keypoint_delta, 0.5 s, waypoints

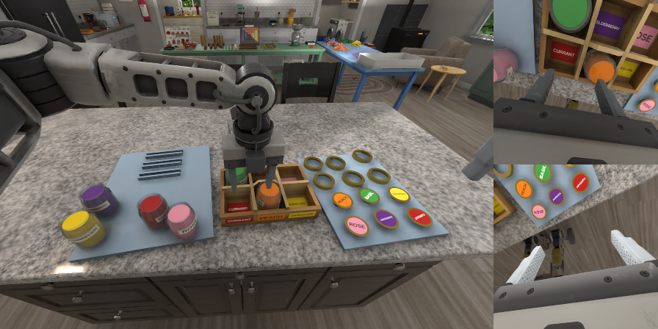R 375 179 179, 0 100 0, 99 0 -16, 110. L 10 312 284, 0 100 0, 99 0 13, 67. Base. Head 9 42. Camera 426, 0 67 75, 100 0 0

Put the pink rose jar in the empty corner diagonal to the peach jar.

R500500500499500500499499500 L345489445500500507503501492 B500500500 E501500
